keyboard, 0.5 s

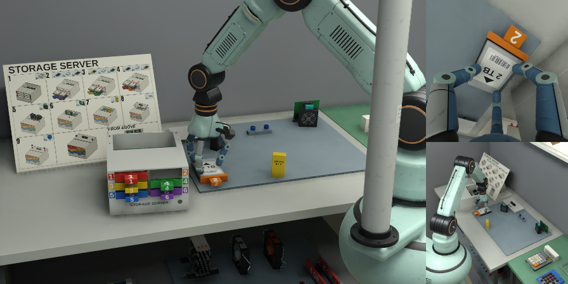R -7 723 1402, -1 100 0, -96 -1 -27, 64, tips 0 -40 147, 34 19 147, -35 20 147. Base. Camera 763, 1 43 90, 100 -2 0

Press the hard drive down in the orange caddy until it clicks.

> d6 r20 s11 q9 z39 thumb 0 -14 -1 index 13 7 -2 middle -14 7 -1
